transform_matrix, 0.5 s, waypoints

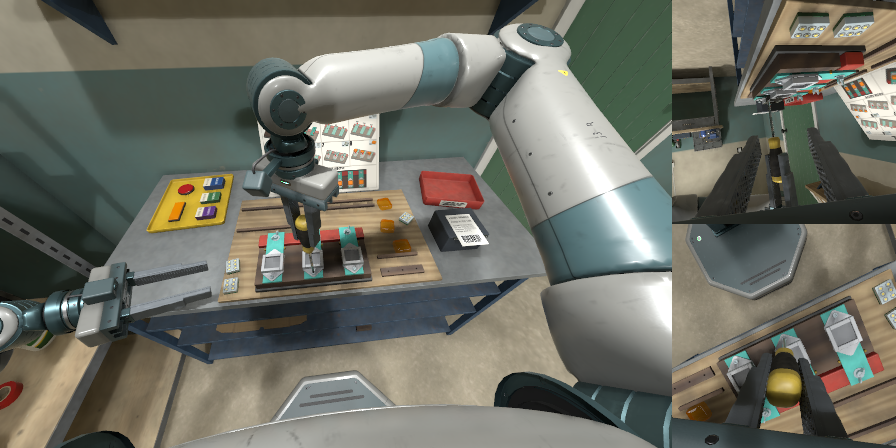R 417 22 212, -2 -2 -100, 56 83 -3, 29. L 373 239 155, 33 -91 -26, 94 34 0, 54. Base. Camera 130 -6 573, 65 -7 -75, -11 -99 0
right matrix: -0.826 0.564 -0.019 0.417 0.564 0.825 -0.018 0.022 0.006 -0.026 -1.000 0.212; gripper: 0.029
left matrix: -0.094 0.939 0.331 0.373 0.243 0.344 -0.907 0.239 -0.966 -0.004 -0.260 0.155; gripper: 0.054
base: 0.000 0.000 0.000

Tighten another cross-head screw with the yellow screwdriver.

right matrix: 0.249 0.968 -0.021 0.419 0.968 -0.249 0.014 0.018 0.008 -0.024 -1.000 0.209; gripper: 0.020
left matrix: -0.094 0.939 0.331 0.374 0.243 0.344 -0.907 0.239 -0.965 -0.004 -0.260 0.155
